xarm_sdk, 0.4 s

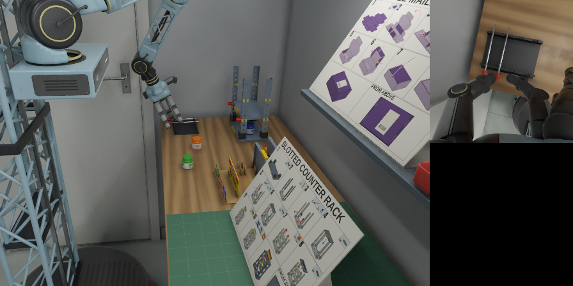R 389 484 874, 39 16 -91, 18 -98 -10, 20, tips 0 -23 176, 30 124 157, 0 20 178, -30 125 157. Base. Camera 349 -1068 1509, 15 88 -45, 99 -15 3
arm.set_servo_cartesian([388.8, 484.4, 873.9, -173.8, -24.2, 7.8])
arm.set_gripper_position(111)
arm.move_thumb(0.0, -22.7, 175.9)
arm.move_index(30.3, 124.4, 156.7)
arm.move_middle(0.0, 20.5, 177.8)
arm.move_ring(-30.3, 124.5, 157.0)
base.move(0.0, 0.0, 0.0)

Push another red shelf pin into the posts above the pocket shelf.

arm.set_servo_cartesian([357.3, 496.0, 868.9, -172.8, -16.3, -1.1])
arm.set_gripper_position(110)
arm.move_thumb(0.0, -22.4, 176.1)
arm.move_index(30.3, 124.4, 156.4)
arm.move_middle(0.0, 21.3, 178.4)
arm.move_ring(-30.3, 124.3, 157.1)
base.move(0.2, 0.0, 0.0)
